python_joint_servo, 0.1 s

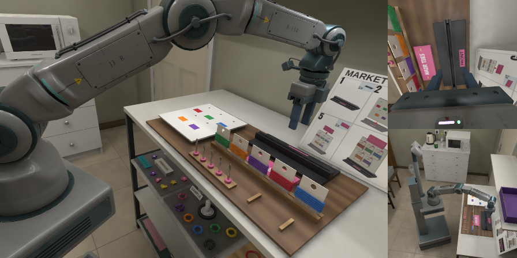R joints 41 56 2 46 -1 78 -105, 588 -438 136, 1 0 -100, 91 -41 0, 50. Torso joints 458. Base. Camera -79 -477 409, 76 45 -47, 53 -85 5
arm.servo_j([0.709, 0.970, 0.035, 0.801, -0.024, 1.368, -1.835])
arm.gripper.move(0.050)
torso.move(0.458)
base.move(0.000, 0.000, 0.000)

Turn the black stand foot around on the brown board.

arm.servo_j([0.709, 0.984, 0.037, 0.863, -0.025, 1.294, -1.832])
